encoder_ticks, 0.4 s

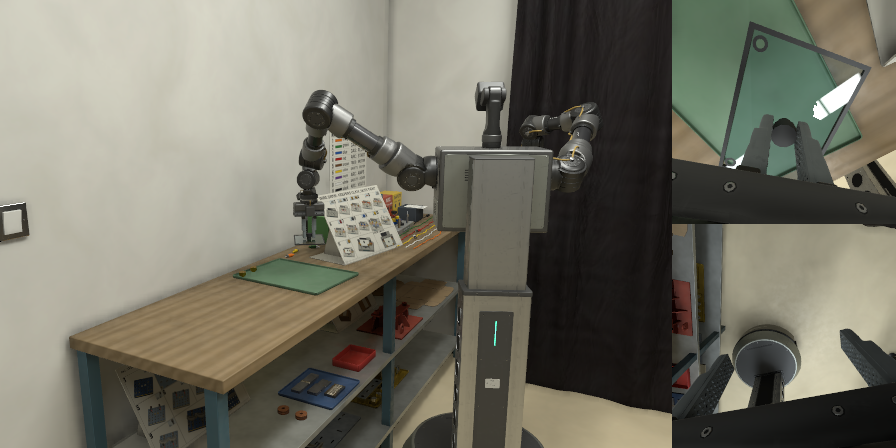R joints 123 28 -122 90 -75 29 148, 568 -273 255, 0 0 -100, 0 -100 0, 110. L joints 23 131 -69 125 -39 12 -66, 148 629 152, 0 0 -100, 27 -96 0, 23. Torso joints 760. Base. Camera -1848 371 612, 98 8 -20, 8 -100 0
3446,2366,665,3074,1192,2373,3731,110,2310,3536,1263,3465,1604,2182,1291,23,760,0,0,2048

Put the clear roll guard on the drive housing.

3446,2365,665,3073,1192,2374,3730,110,2246,3599,1482,3362,1499,2381,1684,0,760,0,0,2048
